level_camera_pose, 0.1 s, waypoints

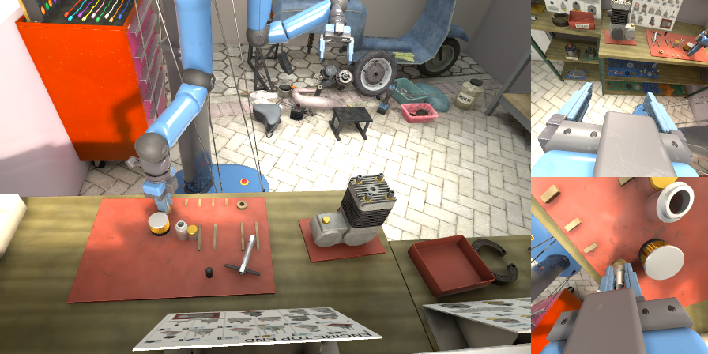R -238 764 590, 0 100 0, -25 0 -97, 20. L 300 525 1114, -3 54 -84, -100 0 4, 94. Base. Camera 803, 6 72 69, 100 -8 0
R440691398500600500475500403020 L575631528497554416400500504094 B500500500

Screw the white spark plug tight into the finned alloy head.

R441682396500600500476500403000 L575631529
